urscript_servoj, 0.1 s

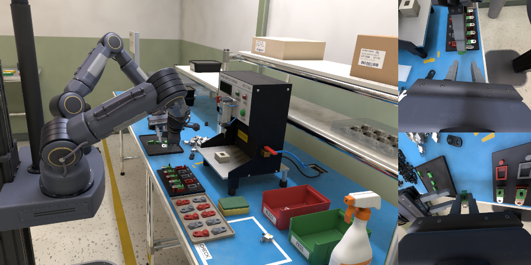R joints -1 59 37 93 -34 34 -123, 458 120 101, -2 55 -83, -14 -83 -54, 15. L joints 25 38 7 102 28 53 44, 452 180 101, 2 -73 -68, -99 7 -10, 30. Torso joints 500. Base. Camera 139 -1120 622, 32 88 -34, 94 -33 5
servoj([-0.0130, 1.0333, 0.6416, 1.6297, -0.5922, 0.5891, -2.1474]) # right
rq_move(220) # right
servoj([0.4296, 0.6568, 0.1142, 1.7726, 0.4872, 0.9211, 0.7748]) # left
rq_move(184) # left
set_torso([0.500])
set_base([0.000, 0.000, 0.0000])

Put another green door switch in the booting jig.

servoj([-0.1038, 0.9889, 0.5269, 1.6056, -0.4927, 0.6165, -1.8423]) # right
rq_move(255) # right
servoj([0.4392, 0.5924, 0.0922, 1.7788, 0.3017, 0.8956, 0.5593]) # left
rq_move(224) # left
set_base([0.000, 0.000, 0.0002])
